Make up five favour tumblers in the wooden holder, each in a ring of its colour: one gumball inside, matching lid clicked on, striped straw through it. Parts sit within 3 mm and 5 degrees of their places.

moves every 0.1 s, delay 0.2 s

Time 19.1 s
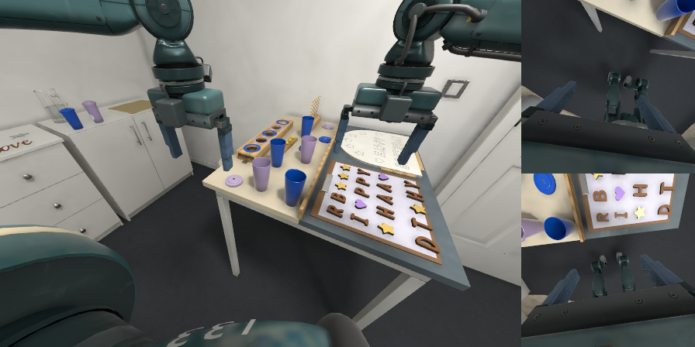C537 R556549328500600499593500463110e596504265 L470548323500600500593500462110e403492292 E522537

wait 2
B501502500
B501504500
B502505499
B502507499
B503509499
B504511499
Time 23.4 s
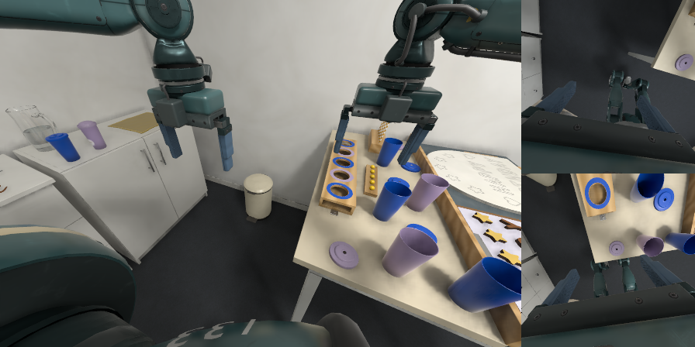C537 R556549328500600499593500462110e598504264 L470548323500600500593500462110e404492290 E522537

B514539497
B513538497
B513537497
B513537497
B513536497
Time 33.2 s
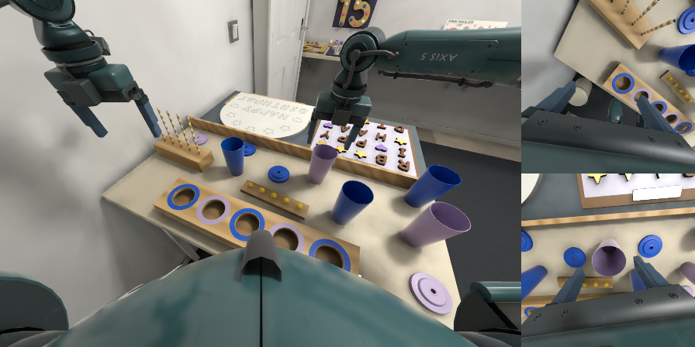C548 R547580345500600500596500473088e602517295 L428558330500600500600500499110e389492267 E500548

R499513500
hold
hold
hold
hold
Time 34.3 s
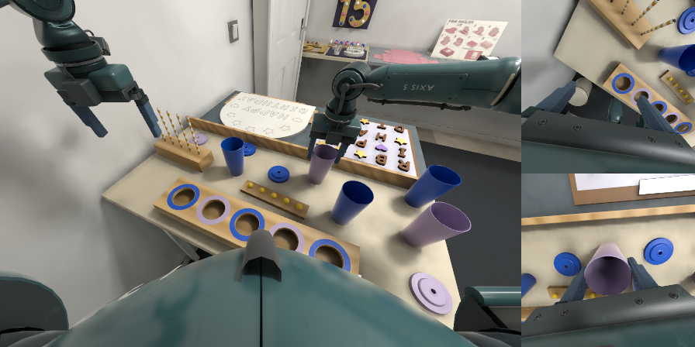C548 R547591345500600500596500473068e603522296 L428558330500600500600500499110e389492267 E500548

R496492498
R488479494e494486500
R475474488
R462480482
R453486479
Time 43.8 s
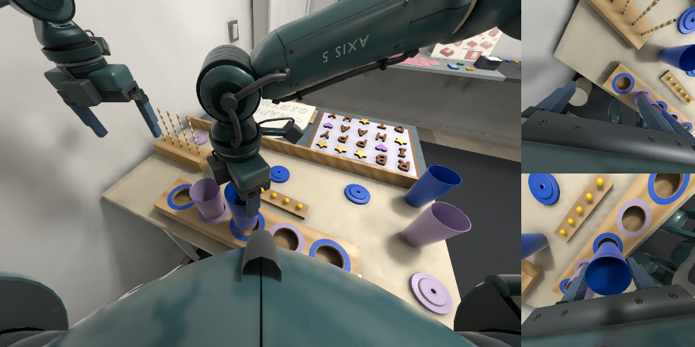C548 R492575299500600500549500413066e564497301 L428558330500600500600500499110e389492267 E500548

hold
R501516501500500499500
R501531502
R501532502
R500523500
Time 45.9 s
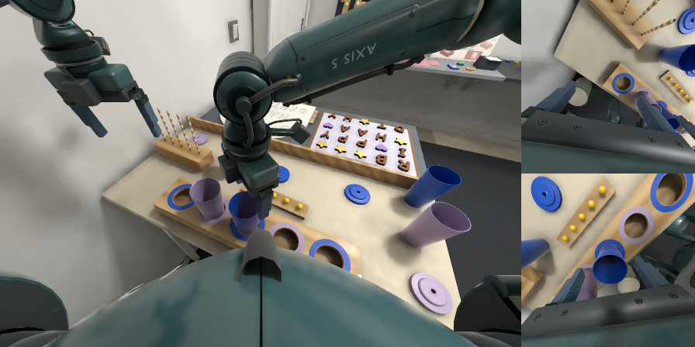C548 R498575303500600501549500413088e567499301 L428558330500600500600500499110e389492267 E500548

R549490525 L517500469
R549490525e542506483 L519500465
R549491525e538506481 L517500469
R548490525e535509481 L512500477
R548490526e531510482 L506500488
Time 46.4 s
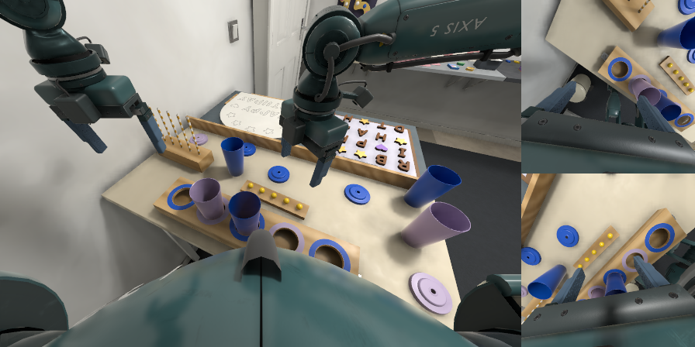C548 R524568316500600500549500413088e592501294 L436558316500600500600500499110e387490261 E500548

R548490526e527510483
R548491525e523509484
R549491525e520509485
R549490525e516508487
R547490524e512507490
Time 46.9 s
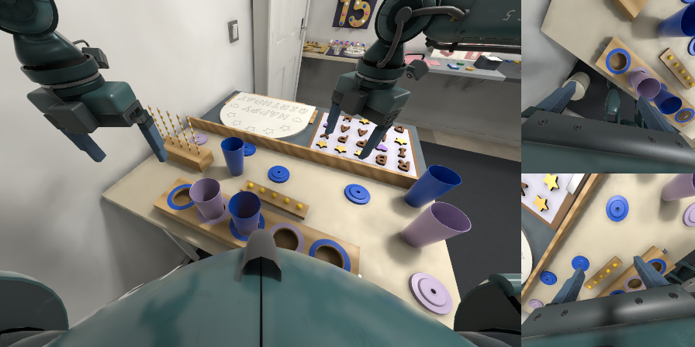C548 R551563329500600500549500413088e609506284 L438558311500600500600500499110e386490259 E500548

R540492521e508505493
R531494516
R517496509
hold
hold
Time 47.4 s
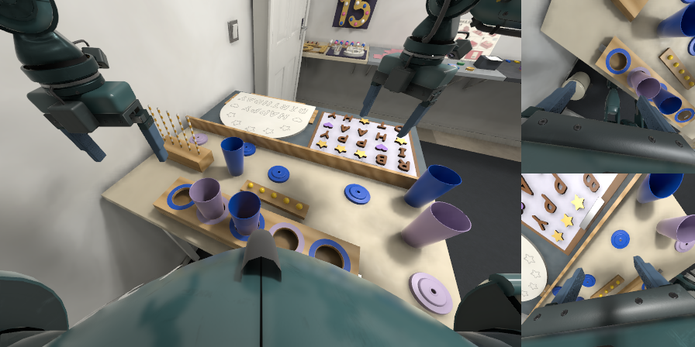C548 R573558340500600499549500413088e615510279 L438558311500600500600500499110e386490259 E500548

hold
hold
hold
L499500500500499500500
L497499500500498500500
L494498501501496499500
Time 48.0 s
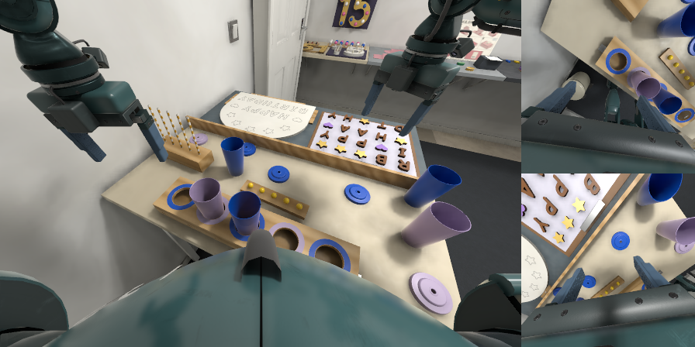C548 R573558340500600500549500413088e615510278 L438558311500600500600500499110e386490259 E500548

L490497501502495499500
L486496500502493499500
L484495500502491498500e490506485
L482495499502489497500e490507483
L480495499502488496500e488510481
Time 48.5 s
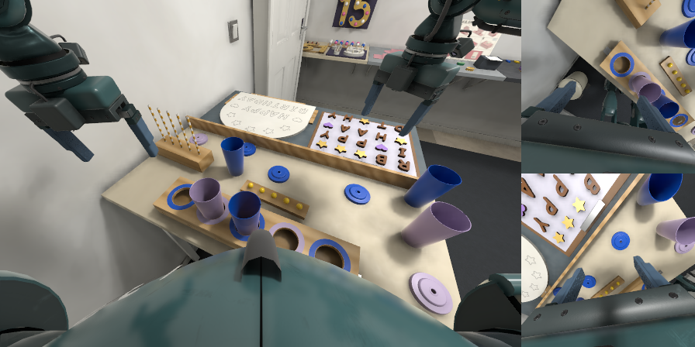C548 R573558340500600500549500413088e615510279 L433557312502600503600498510110e383492255 E500548

L479496498502488495500e487514481
L478497497501487495500e486517480
L478499496501486494500e486521481
L480501496501486493500e486524481
L483503496500486492500e486526483
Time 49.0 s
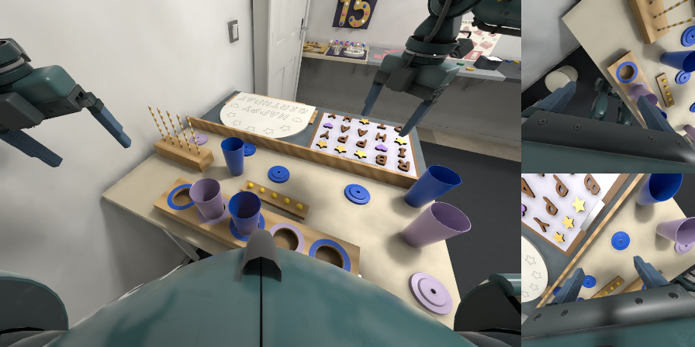C548 R573558340500600500549500413088e615510279 L422555310510599507594488533110e376499245 E500548

L486506496500487491500e487530486
L490508497499488490500
L495509498498490489500
L499511500498491489500e491536499
L505512502497493490500e492538505
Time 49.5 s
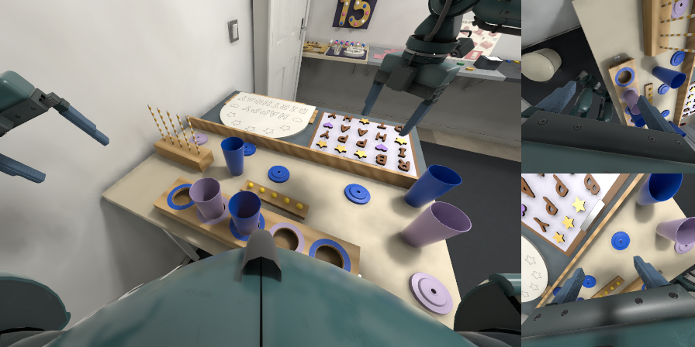C548 R573558340500600500549500413088e615510279 L414557308525596511579473554110e369515236 E500548

L511512504497495490500e494538512
L515511505496497491500e497536517
L521509506496500492500e499533523
L525508507495501493500e502529528
L528505509496502495500e505523531
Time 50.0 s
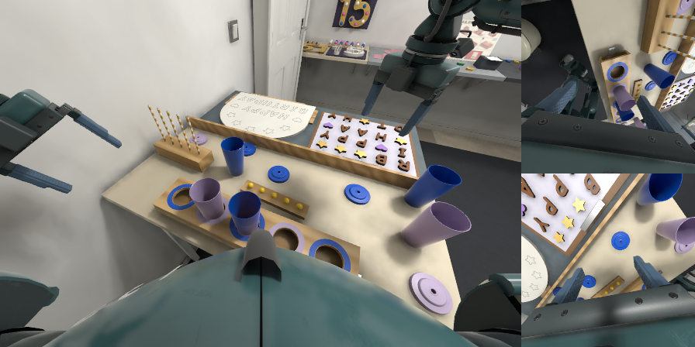C548 R573558340500600500549500413088e615510279 L420564310542590508567463564110e365535240 E500548

L531503509496504497500e507517534
L532501508496506500500e510512538
L532499506497506502500e513506539
L532497505498506503500e514501537
L530496505499506505500e515496536
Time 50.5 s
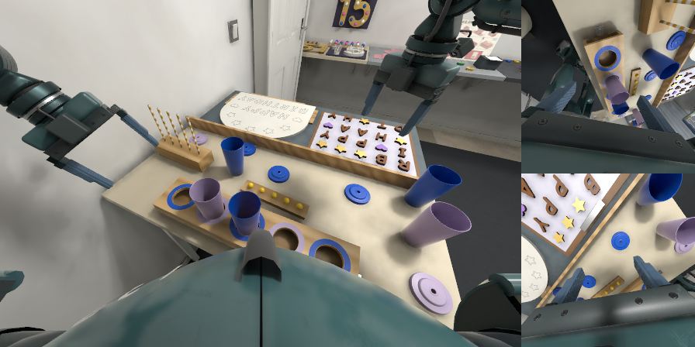C548 R573558340500600500549500413088e615510278 L437566315547588497570465562110e369547259 E500548

L528495504499506507500e517490535
L526495503500506509500e517484532
L523495502501505510500e517483529
L520495501502504510500e517482526
L517495501502503510500e518480522
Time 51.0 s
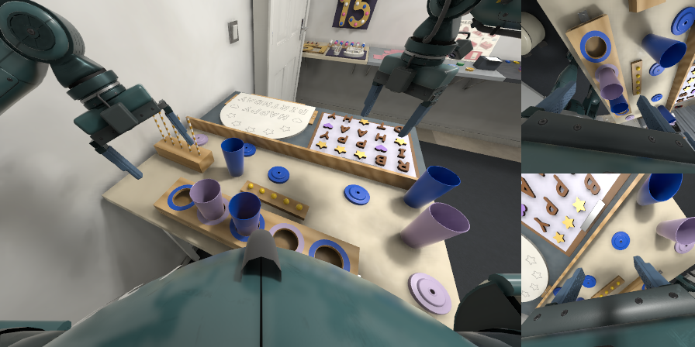C548 R573559340500600500549500413088e615510279 L452564317533594491581476553110e378544278 E500548

L514495501502503510500e517479519
L512495501503502510500e516480516
L509496501503501510500e513481512
L507496501503501509500e513482510
L506496501503501507500e511483507
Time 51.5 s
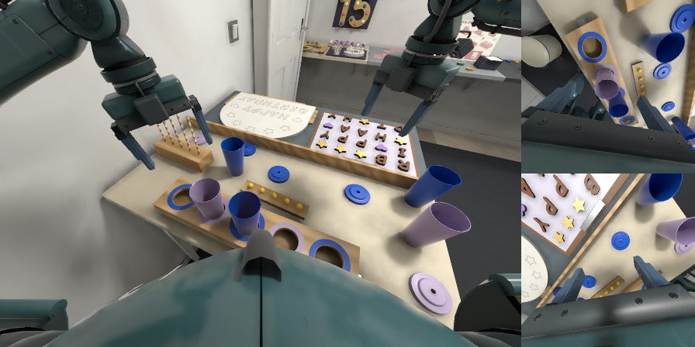C548 R573558340500600500549500413088e615510278 L460561317513599495587491548110e387533290 E500548

L504497501503500506500e509486505
L503497501502500505500e506491504
L502498500501500503500
L501499500501500502500
hold
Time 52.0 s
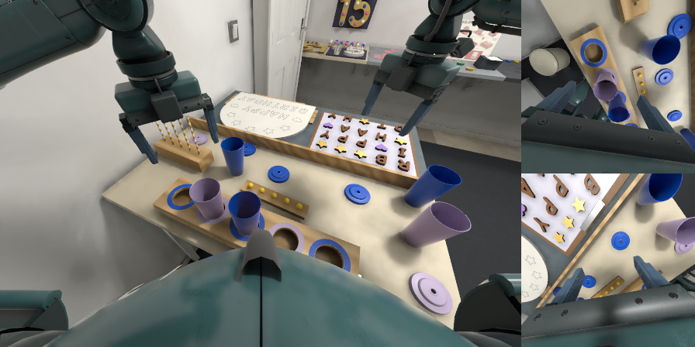C548 R573558340500600500549500413088e615510279 L463559318501600499588499547110e393524294 E500548

hold
hold
R511500500 L504506511500500499478
R521500501 L510512523
R524501501 L515516532
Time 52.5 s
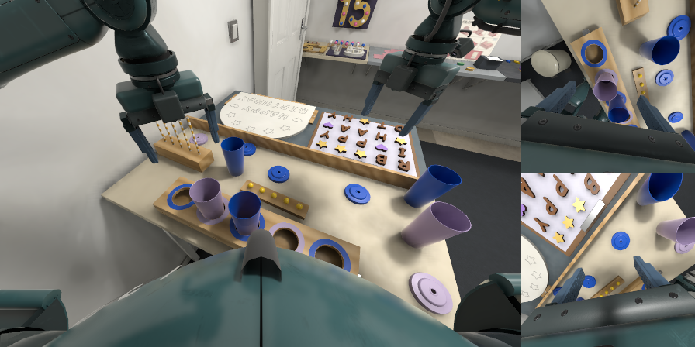C548 R574558340500600500549500413088e615510279 L463559319500600500588500547110e394524295 E500548

R520500500 L516518537500499500500
R511500500 L516519538
L517519538e525503515
L517520539501499500500
R500500500 L516518538
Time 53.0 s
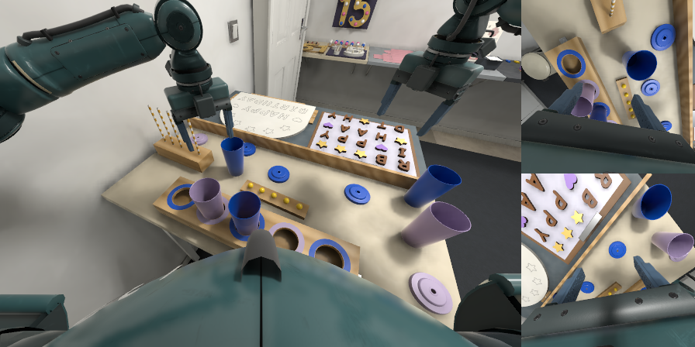C548 R583558340500600500549500413088e619512275 L471568337500600499588500548088e404528303 E500548

L513515531
L510512523
L506506512
L502502504
hold
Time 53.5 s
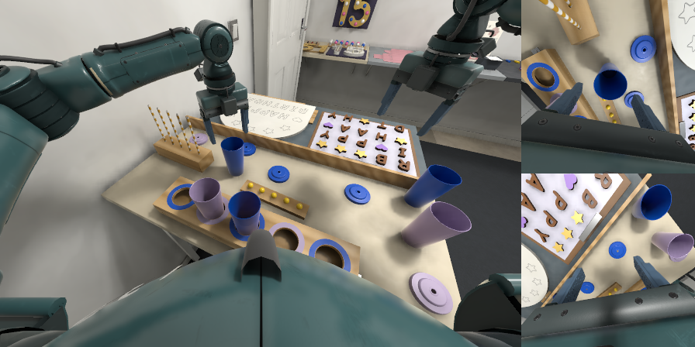C548 R583558340500600500549500413088e618512275 L479577353500600500587500549088e417531309 E500548

hold
hold
L500517501499499500500
L500533501
L501534501
L500524501
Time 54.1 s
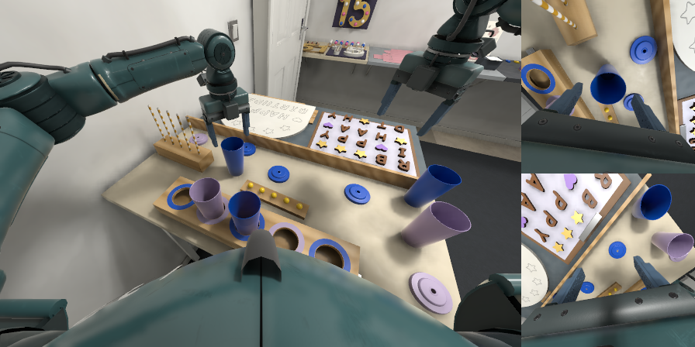C548 R583558340500600500549500413088e618512275 L479582354500600499587500550088e418532310 E500548

L500513500
hold
hold
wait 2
L500500500500500500476
hold
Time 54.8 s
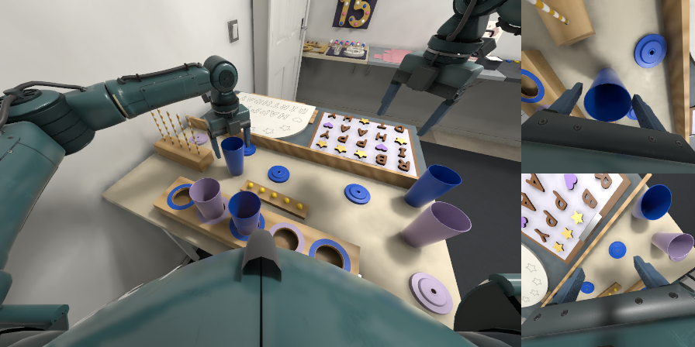C548 R583558340500600500549500413088e618512275 L479591354500600499587500550088e418538310 E500548

hold
hold
hold
hold
L498493498
L495481495e493488497
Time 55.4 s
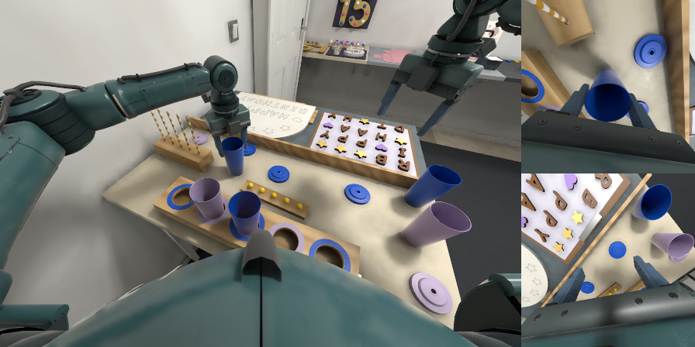C548 R583558340500600500549500413088e618512275 L479591354500600499587500550067e418538310 E500548

L489474488
L480474478
L473477472
L470480469500500500500
L469485468
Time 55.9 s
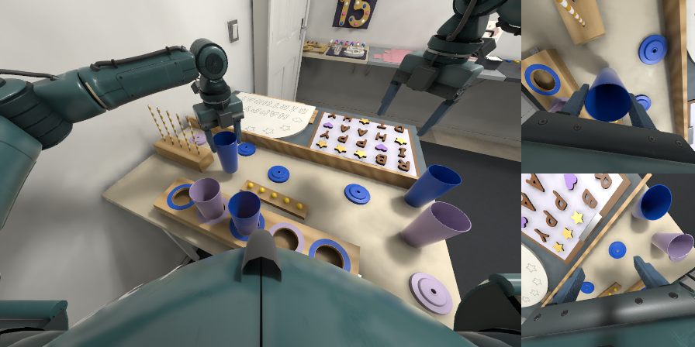C548 R583558340500600500549500413088e618513275 L474581348500600500587500550067e411533307 E500548

L468492467
L467497466
L467499466e466498469
L471501469e472499471
L477501476
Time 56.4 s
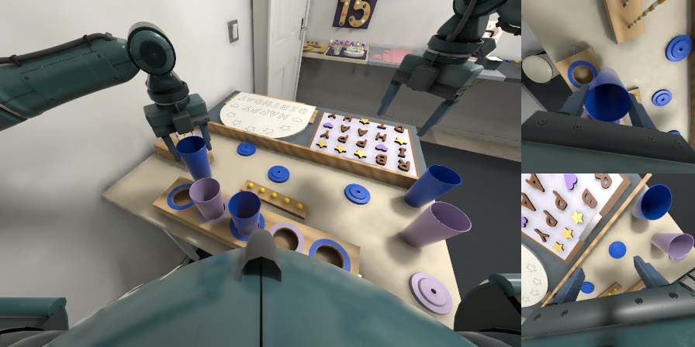C548 R583558340500600500549500413088e619513275 L456574331501600500587499550067e391532294 E500548

L485501485
L494500493
hold
hold
hold
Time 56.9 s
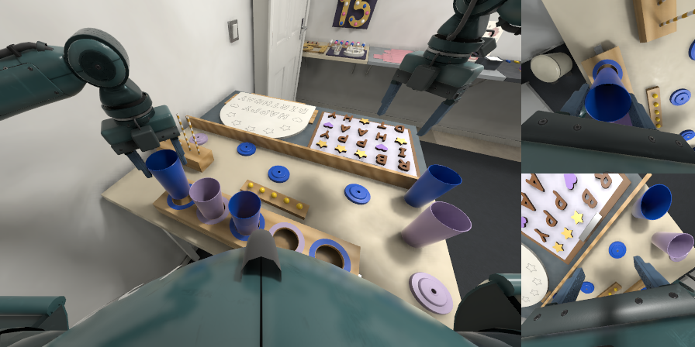C548 R583558340500600500549500413088e619512275 L446574320501600500587500550067e381532283 E500548

hold
L500516501
L500531501500500499500
L499532500
L499523500
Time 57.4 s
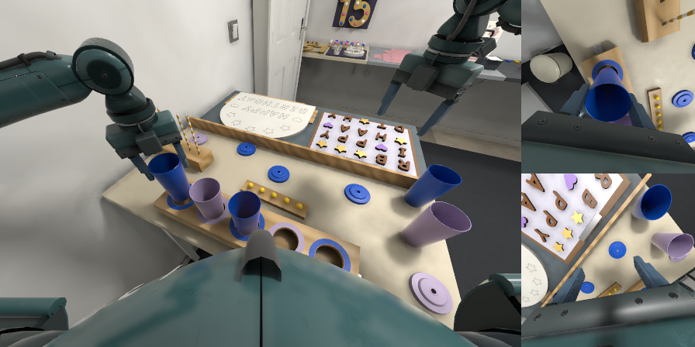C548 R583558340500600500549500413088e618512275 L446579320501600499587500550067e381533283 E500548

L500512500
hold
hold
L500500500
L500500500500500499521
hold
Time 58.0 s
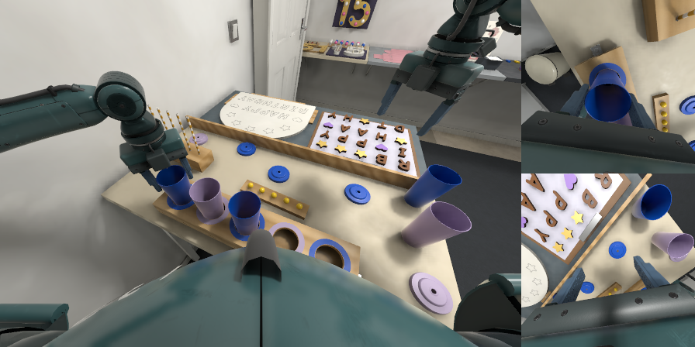C548 R583558340500600500549500413088e618512275 L446588320501600499587499549067e380537282 E500548

hold
hold
L500498500
L500488500
L500478500
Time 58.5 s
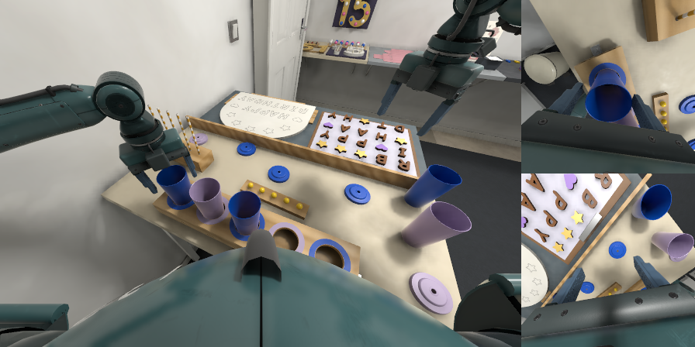C548 R583558340500600500549500413088e618512275 L446588320502600499587498549088e380538282 E500548

L500476500
L500479500
L500488500
L500496500
hold
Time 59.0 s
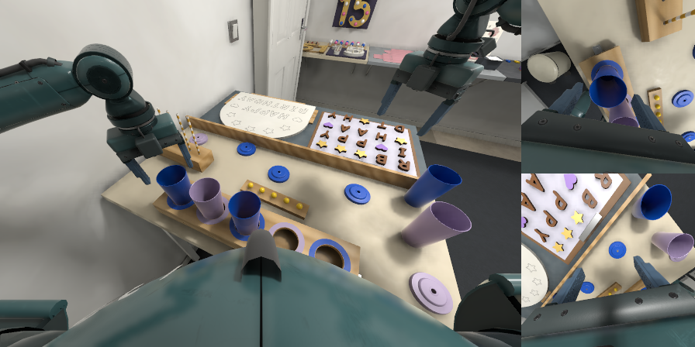C548 R583558340500600500549500413088e618512275 L446578320502600499587498550088e380534282 E500548

hold
L515499504501500501460e511494513
L532497508503500502460
L543498512503500502460
L548500513503500502460
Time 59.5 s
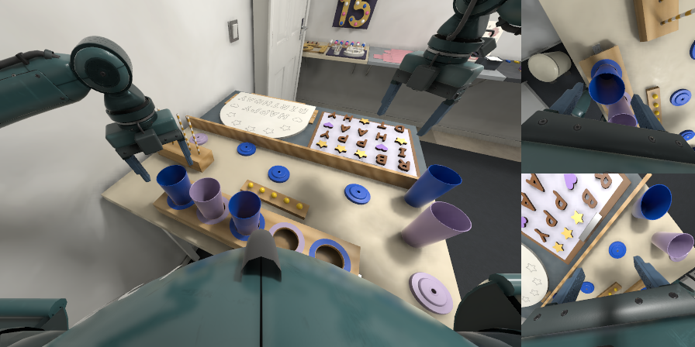C548 R583558340500600500549500413088e619512275 L448577321502600500587498550082e382533285 E500548

L550500513504500503464
L550502514504500503500
L547511513504500502500e544498525
L541522511503500501500e538504519
L532534509503500501500e530513514
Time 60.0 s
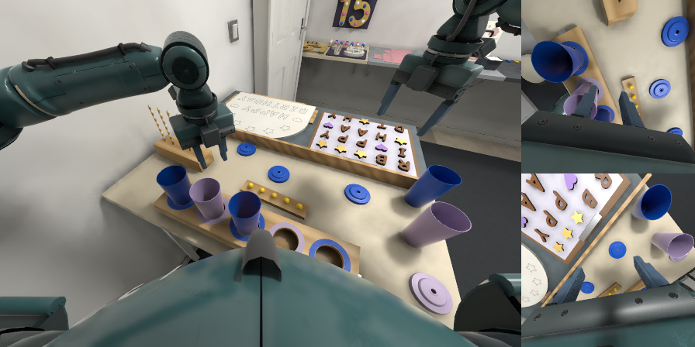C548 R583558340500600500549500413088e618512275 L474576328496600507587500549037e404530303 E500548

R500500500 L524542507e524518510
L518539505502500500500
L513530503
L507517502
hold
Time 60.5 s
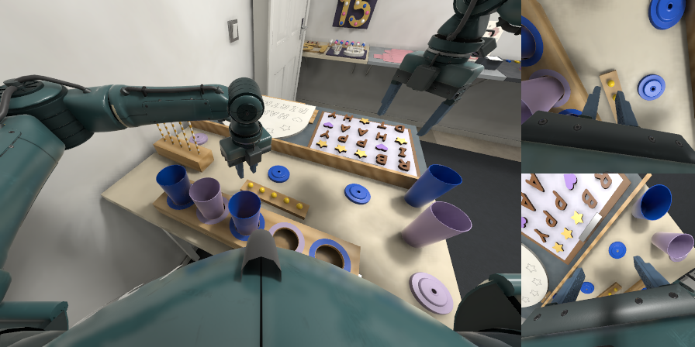C548 R583558340500600500549500413088e618512275 L491594332494599511587500550028e421536310 E500548

hold
hold
hold
L498513500500500501500
L497526500
L499527500
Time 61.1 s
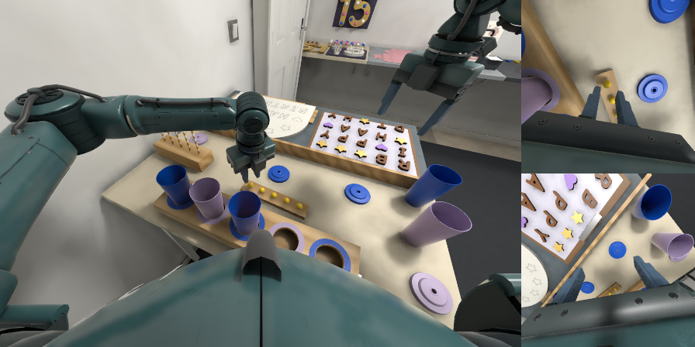C548 R583558340500600500549500413088e618512275 L493598333494599512587499549028e422539311 E500548

L500520501
L500511500
hold
hold
L500500500
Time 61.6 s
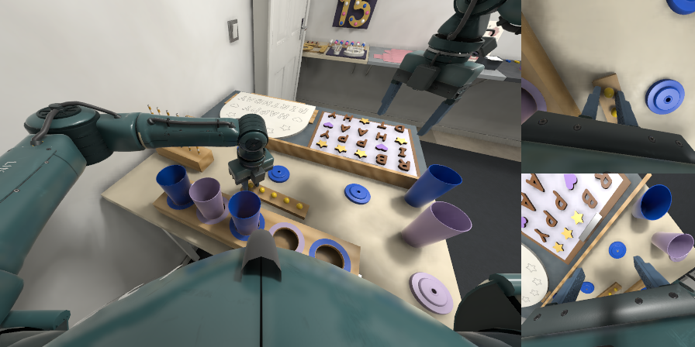C548 R583558340500600500549500413088e618512275 L492609333493599512587500549028e423545311 E500548

hold
hold
L500500500500500500487
hold
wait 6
L500492500
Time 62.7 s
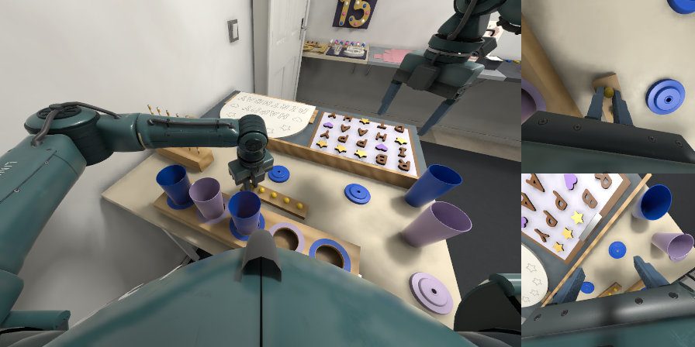C548 R583558340500600500549500413088e618512275 L492609333493599512587500549016e423545311 E500548

L499479499
L496467497
Re500500501 L492461493e490477498
L487458488
L483459484
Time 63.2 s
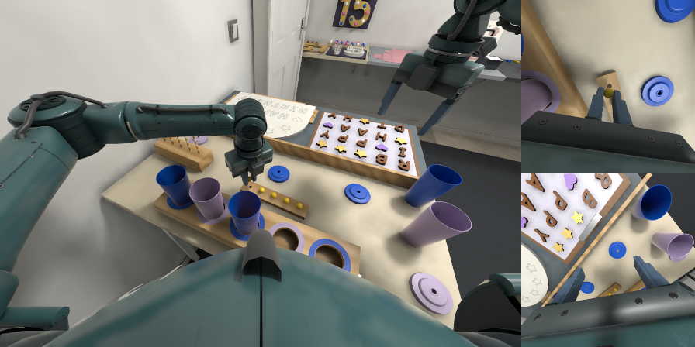C548 R583558340500600500549500413088e618512275 L491599332493599512587500549016e421541311 E500548

L480463481
L477465479
L474472475
L470483471
L471494472
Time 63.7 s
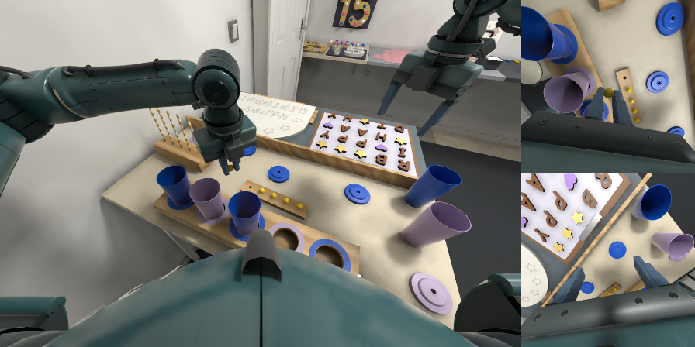C548 R583558340500600500549500413088e619513275 L480578322493599512587500549016e411530306 E500548

L476502478e475499484
L484505486
hold
hold
L501501500
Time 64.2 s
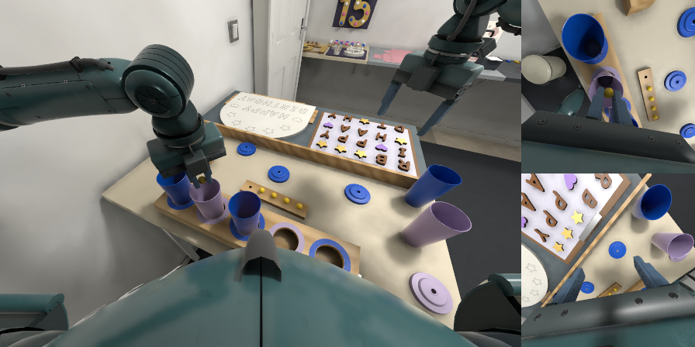C548 R583558340500600500549500413088e619513275 L468576310493599512587500550016e397528298 E500548

hold
hold
hold
L498511501
L497522502500501500500
L498527501
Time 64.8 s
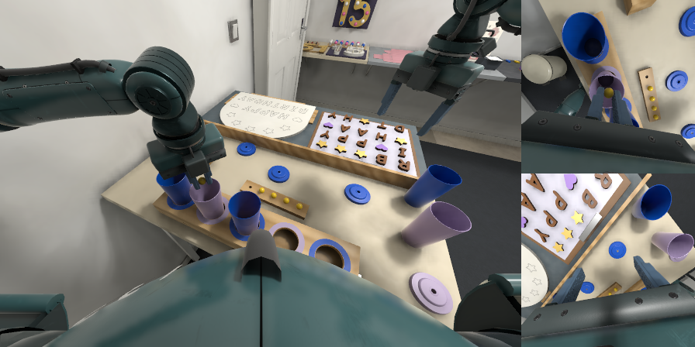C548 R583558340500600500549500413088e619513275 L468577310493599512587500550016e397528298 E500548

L500527500501500500500
L501522500
L500515500
L500507500
L500502500
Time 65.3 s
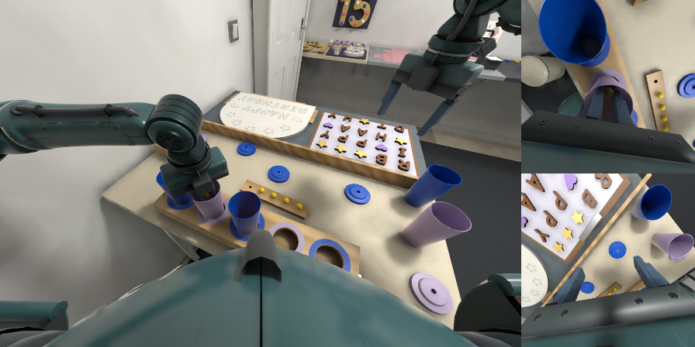C548 R583558340500600500549500413088e619513275 L468590311493599512587500549016e396535298 E500548

hold
hold
L500500500500500500503
hold
L500492500
L500478500
